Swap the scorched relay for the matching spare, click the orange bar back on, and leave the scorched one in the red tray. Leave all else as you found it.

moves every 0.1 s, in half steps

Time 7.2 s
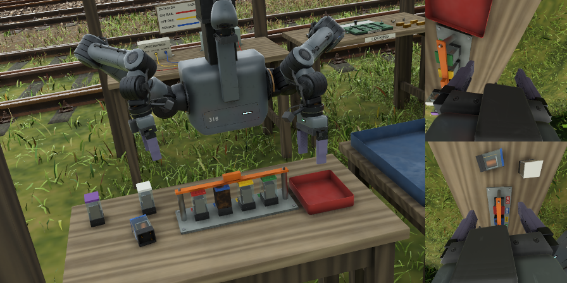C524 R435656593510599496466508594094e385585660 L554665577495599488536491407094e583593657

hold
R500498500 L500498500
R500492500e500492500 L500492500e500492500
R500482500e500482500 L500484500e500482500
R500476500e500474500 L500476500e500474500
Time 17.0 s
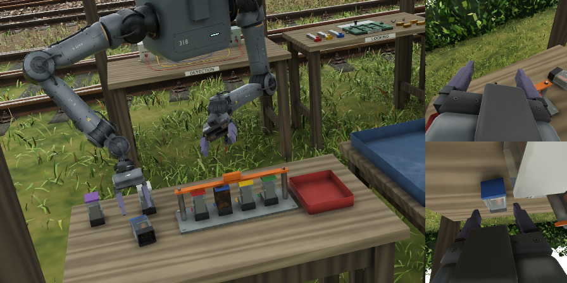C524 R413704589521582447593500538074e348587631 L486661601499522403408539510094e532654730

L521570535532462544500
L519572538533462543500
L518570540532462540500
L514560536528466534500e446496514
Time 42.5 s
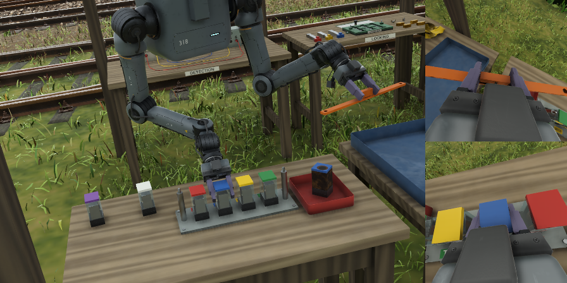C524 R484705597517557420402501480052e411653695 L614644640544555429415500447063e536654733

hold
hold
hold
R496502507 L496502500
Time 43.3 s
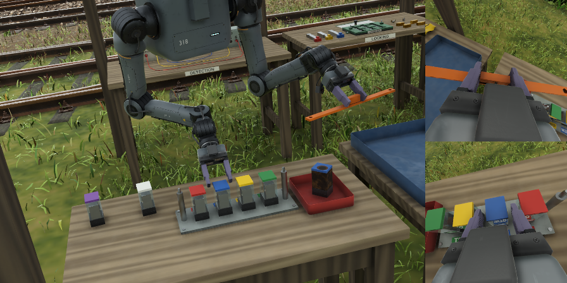C524 R482695605517557420402501480064e408651702 L603647636542555428413500450063e531655739

R448438548 L399522466500508500500
R420456528e421474526 L397522465498508499500
R402470510e402470510 L396524467498508499500
R395480500e395462500 L398524468500508500500
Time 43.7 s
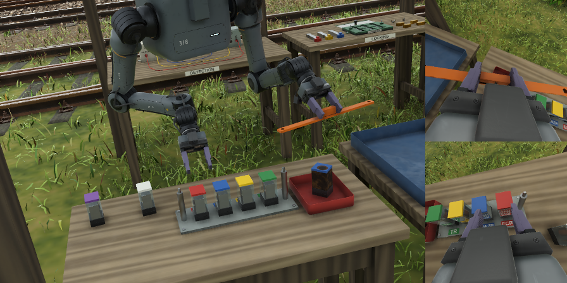C524 R464683613517557420402501480064e392645709 L577653627537555425410500456063e531655749

R394484495e389450495 L399522466500510500500
R396484494e392442489 L397522465500510500500
R412486497e409444487 L398522468500508500500
R435490497e433452487 L398522468500508500500
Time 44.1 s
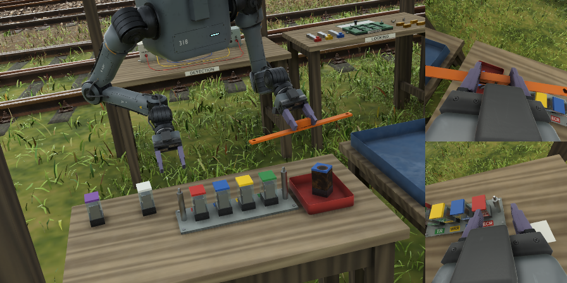C524 R443680612517557420402501480064e369633707 L554658620532555423407501462063e532655748

R465496499e464472491 L399522466500508500500
R489498499 L399522466499508502500
L400522467499508502500
L399522466500510500500
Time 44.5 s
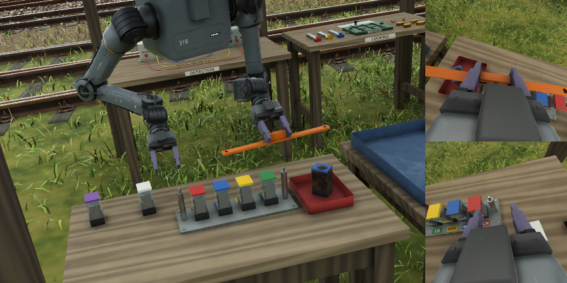C524 R440680612517557420402501480064e364629706 L535663613527554421405500467063e526655741

L396522467502510501500
L398522468502508501500
L398522468500508500500
L400524467500510500500
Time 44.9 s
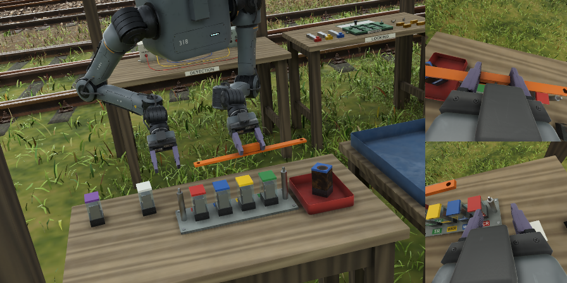C524 R440680612517557420402501480064e364629706 L509669605521555419403501475063e515655733

L408536470500508500500
L421548475499506502500
L447560485499506502500
R500500500 L474562494500504500500
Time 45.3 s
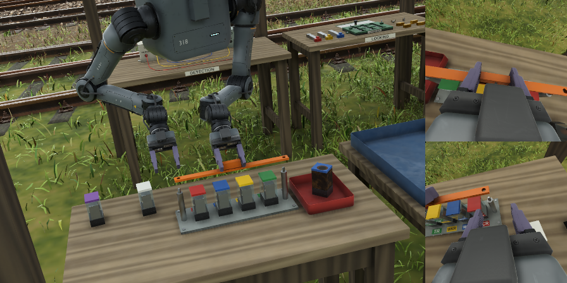C524 R440680612517557420402501480064e364629706 L494680600518555418402500479063e508653728

L494540499
hold
hold
hold
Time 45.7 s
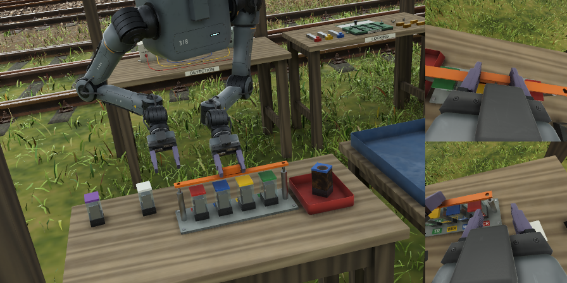C524 R440680612517557420402501480064e364629706 L494684600518555418402500479063e508653729

L500510500
L500520500
L500524500
L502524501
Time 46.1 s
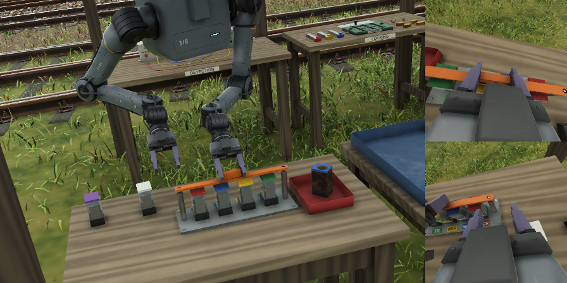C524 R440680612517557420402501480064e364629706 L494688600518555418402500479063e508653729

L502524501
L502524501
L502528501
L502538501
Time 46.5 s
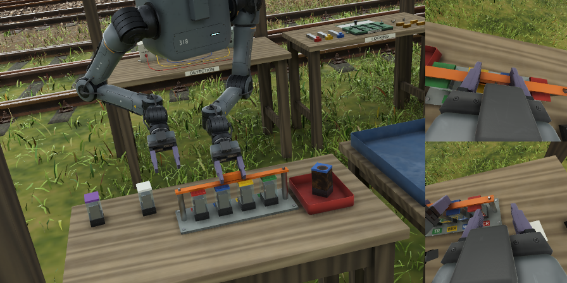C524 R440680612517557420402501480064e364629706 L494690600518554417402500479063e508653729

L502538501
L504534502
L504516502
L502498501
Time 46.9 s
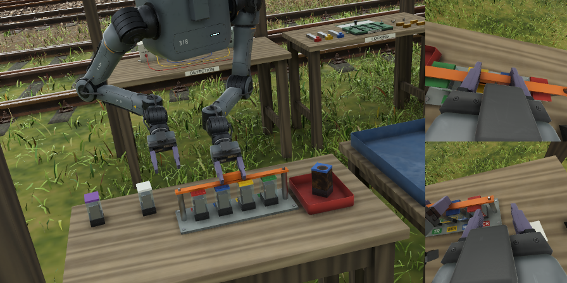C524 R440680612517557420402501480064e364629706 L494690600518554417402500479063e508653729

L502494501
hold
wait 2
L502494501502498501522
hold
